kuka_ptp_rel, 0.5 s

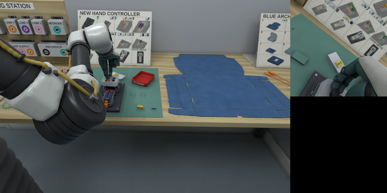R joints -2 33 105 22 -64 19, 444 -402 87, 0 0 -100, 99 -16 0, 11, tips 15 31 124, 23 57 125, 6 57 126, -10 43 56, -22 42 51. Torso joints 413. Base. Camera -224 -463 458, 79 -12 -60, -14 -99 1

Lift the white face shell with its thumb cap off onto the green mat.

PTP_REL {A1 3.45, A2 -14.51, A3 2.03, A4 -16.53, A5 -7.96, A6 2.86}
GRIP(0.0)
